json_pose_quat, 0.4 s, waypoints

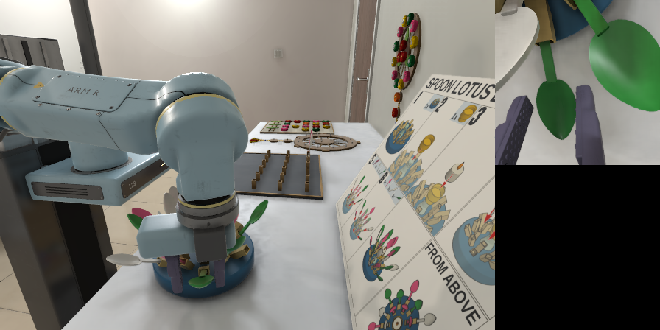R 554 -410 69, -2 4 -100, 93 36 0, 40. Camera 663 -674 315, -21 92 -33, 98 21 -4
{"arm": {"position": [0.554, -0.410, 0.069], "rotation": [0.017, -0.568, -0.823, -0.011], "gripper": 0.040}}

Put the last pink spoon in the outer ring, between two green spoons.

{"arm": {"position": [0.600, -0.389, 0.120], "rotation": [0.014, -0.561, -0.828, -0.008]}}
